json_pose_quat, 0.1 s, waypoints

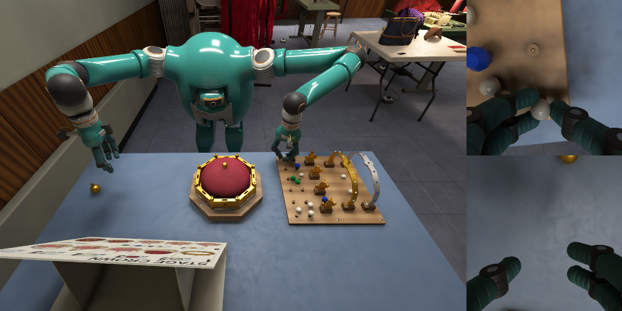R 576 -236 970, -1 -1 -100, -94 -34 1, 40, tips 0 -29 146, 12 28 147, -12 28 147. L 382 324 837, -1 1 -100, -11 -99 -1, 7, tips 0 12 145, 12 -13 146, -12 -11 147. Base. Camera 993 180 1421, -72 -7 -70, -8 100 -2
{"right": {"position": [0.576, -0.236, 0.970], "rotation": [0.005, 0.819, -0.574, 0.000], "gripper": 0.040, "thumb": [0.000, -0.029, 0.146], "index": [0.012, 0.028, 0.147], "middle": [-0.012, 0.028, 0.147]}, "left": {"position": [0.382, 0.324, 0.837], "rotation": [0.003, -0.998, 0.056, 0.003], "gripper": 0.007, "thumb": [0.000, 0.012, 0.145], "index": [0.012, -0.013, 0.146], "middle": [-0.012, -0.011, 0.147]}, "base": [0.000, 0.000, 0.000]}

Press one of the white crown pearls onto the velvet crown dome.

{"right": {"gripper": 0.041}, "left": {"position": [0.384, 0.323, 0.849], "rotation": [0.003, -0.999, 0.052, 0.003], "gripper": 0.000, "thumb": [0.000, 0.002, 0.140], "index": [0.012, -0.005, 0.143], "middle": [-0.012, -0.004, 0.143]}}
